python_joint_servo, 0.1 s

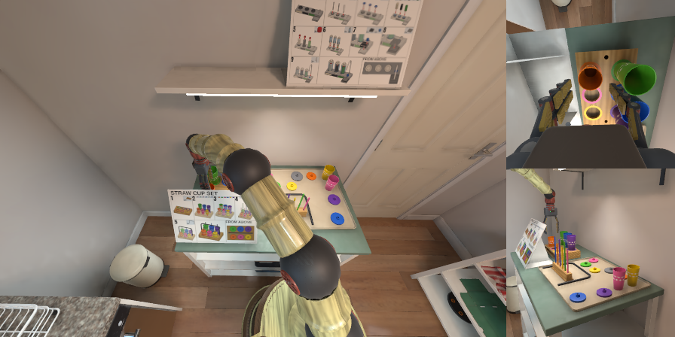R joints -37 36 21 62 0 60 -50, 615 440 173, 0 0 -100, 100 -6 0, 80. Torso joints 276. Base. Camera 58 200 915, 67 0 -75, 1 -100 1
arm.servo_j([-0.645, 0.630, 0.374, 1.077, -0.004, 1.054, -0.864])
arm.gripper.move(0.080)
torso.move(0.276)
base.move(0.000, 0.000, 0.000)

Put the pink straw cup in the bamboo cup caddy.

arm.servo_j([-0.597, 0.535, 0.381, 1.147, -0.004, 1.075, -0.869])
